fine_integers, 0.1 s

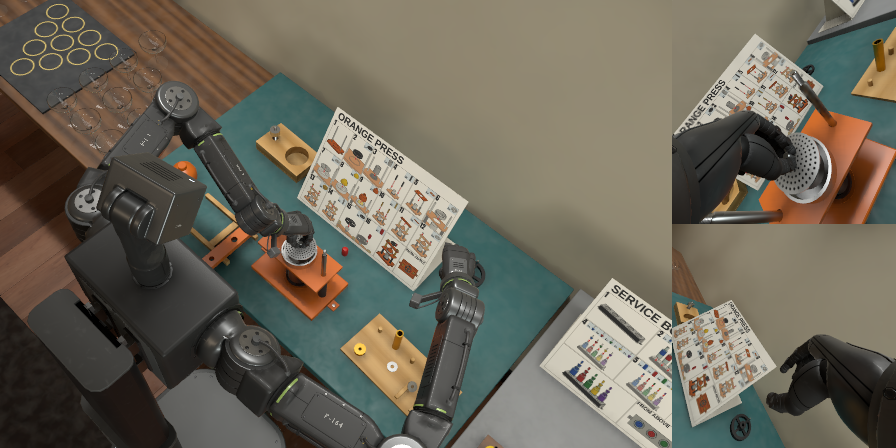R 543 -320 377, 34 24 -91, 75 52 42, 19, tips 12 18 104, 13 61 105, 5 36 62, -8 33 56, -18 33 50. L 448 6 177, 1 0 -100, -93 37 -1, 3, tips 12 -31 105, 20 -46 105, 4 -48 105, -9 -36 47, -18 -35 42. Base. Camera -141 -567 1622, 41 32 -85, 68 -73 5
54347,-31953,37653,13379,25616,5640,1878,1238,1751,10415,1275,6148,10536,501,3631,6216,-844,3341,5562,-1796,3293,5003,44811,614,17733,-17526,25928,-101,327,1219,-3116,10452,2013,-4610,10509,447,-4795,10506,-860,-3574,4720,-1813,-3518,4244,0,0,0

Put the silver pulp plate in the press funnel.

54361,-31970,37635,13387,25619,5624,1877,1250,1744,10416,1267,6120,10532,489,3663,6180,-850,3345,5498,-1776,3293,5005,44647,585,17252,-17504,25956,-91,0,1444,-4369,10053,1837,-3921,10229,518,-4260,10266,-892,-3514,4712,-1778,-3520,4230,1,8,3
